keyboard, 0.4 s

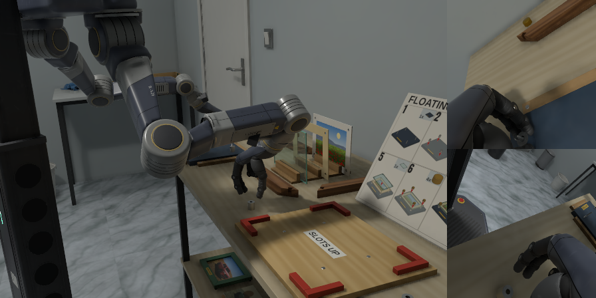R 48 413 1015, 0 100 0, -72 0 69, 39, tips 15 20 124, 24 74 125, 6 74 125, -10 40 66, -21 39 60. L -50 426 1635, 0 100 0, -86 0 -50, 8, tips 14 -33 124, 23 -55 126, 6 -57 125, -10 -43 56, -22 -42 51. Base. Camera 463, -1 28 96, 100 5 0

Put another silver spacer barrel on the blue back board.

R> d1 f12 x7 thumb 0 5 0 index 0 -5 0 middle 0 -5 0 L> r3 x8 thumb 0 10 5 index 1 -6 3 middle 0 -5 3
